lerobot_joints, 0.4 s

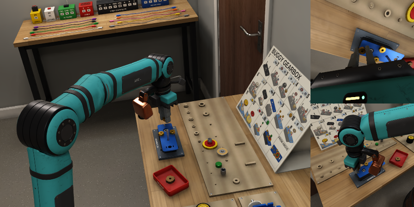R joints 8 7 98 0 75 -160, 720 -93 82, 1 0 -100, -47 -88 0, 20. Camera -427 -597 928, 77 36 -53, 37 -93 -10
{"j1.pos": 8.0, "j2.pos": 7.2, "j3.pos": 97.5, "j4.pos": -0.2, "j5.pos": 74.7, "j6.pos": -160.1, "grip.pos": 18}

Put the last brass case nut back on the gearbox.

{"j1.pos": 7.7, "j2.pos": 6.9, "j3.pos": 98.3, "j4.pos": -0.1, "j5.pos": 74.7, "j6.pos": -166.0, "grip.pos": 0}
